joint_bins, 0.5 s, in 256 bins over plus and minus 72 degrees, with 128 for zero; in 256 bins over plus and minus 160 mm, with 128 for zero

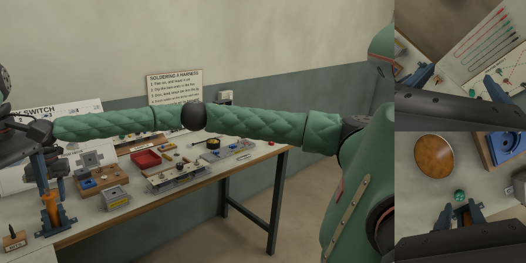R joints 91 10 -88 58 99 -90 -79, 959 82 55, -10 14 -99, -80 -60 0, 37. L joints 118 53 -101 102 108 -98 48, 753 314 262, 0 0 -100, 0 100 0, 110. Torso joints 507. Base. Camera 324 563 535, 30 -88 -37, -95 -31 -1

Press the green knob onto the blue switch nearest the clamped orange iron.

125 128 126 128 127 131 127 86 128 128 128 128 128 128 128 255 128 128 128 128
